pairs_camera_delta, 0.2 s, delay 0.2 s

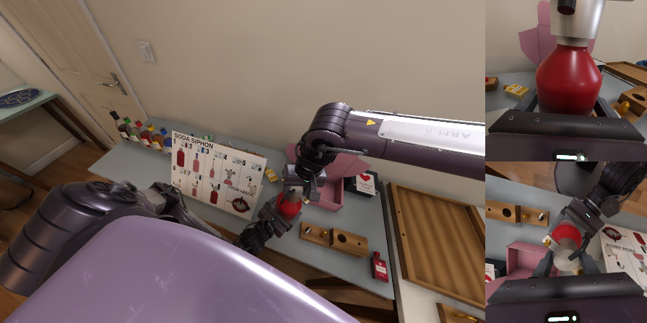R 174 98 535, 0 61 79, -100 -4 4, 51. L 181 176 646, 72 -42 55, 68 58 -45, 93. Base. Camera 725, 0 -62 -79

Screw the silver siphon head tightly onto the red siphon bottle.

R: position x=-1 y=-1 z=-1 rotation rx=-0.1 ry=+13.5 rz=+17.2 grip=-10 | L: position x=+0 y=+0 z=+0 rotation rx=+0.1 ry=+0.2 rz=-0.2 grip=-10 | base forward=+0 left=+0 turn_left=+0.0
